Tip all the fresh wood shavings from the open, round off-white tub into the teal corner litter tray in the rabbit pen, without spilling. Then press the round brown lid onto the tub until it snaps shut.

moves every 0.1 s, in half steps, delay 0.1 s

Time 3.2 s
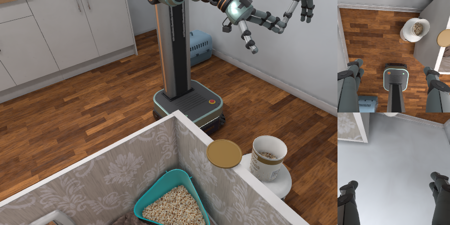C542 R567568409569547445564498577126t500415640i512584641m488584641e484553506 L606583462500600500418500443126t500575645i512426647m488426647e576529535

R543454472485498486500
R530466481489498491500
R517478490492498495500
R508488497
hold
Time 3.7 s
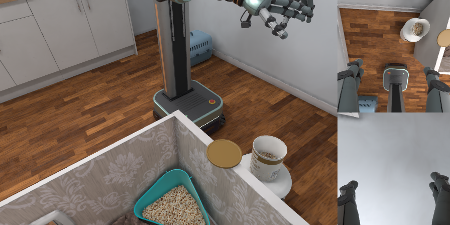C542 R576559402573535441562500578126t500415640i512584641m488584641e488550502 L606583462500600500418500443126t500575645i512426647m488426647e576529535

hold
hold
L498500502
R500504502 L498504502
R500510502e500512498 L498510502e502510498
R498516504500500498500e500522498 L500516502e502520498
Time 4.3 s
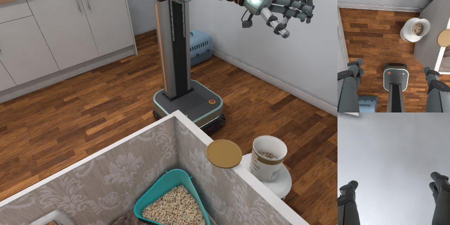C542 R576559402573535442562501578126t500415640i512584641m488584641e489551502 L605584462500600500418500443126t500575645i512426647m488426647e576530535

R498522502e500528498 L500524504e502526498
R500528502e502530496 L498528502e502528498
R500536502e502536498 L498534502e502534498
R500542502e502540498 L498540502e504538498
R500546502e502542498 L498546502e504540498
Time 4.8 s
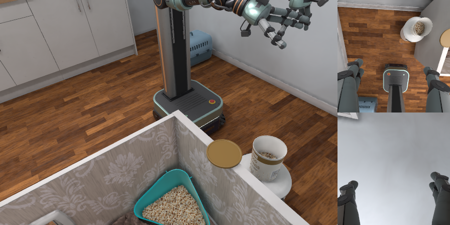C542 R576568402574534442562500578126t500415640i512584641m488584641e488561502 L606593462500600501418500443126t500575645i512426647m488426647e576539535

R498548502e502540498 L500548502e504540498
R498546502e502540498 L500546504e504538498
R500538502e502538498 L500538504e504538498
R500538504e502540498 L500540502e504538498
R500540504e502540498 L500540502e504538498
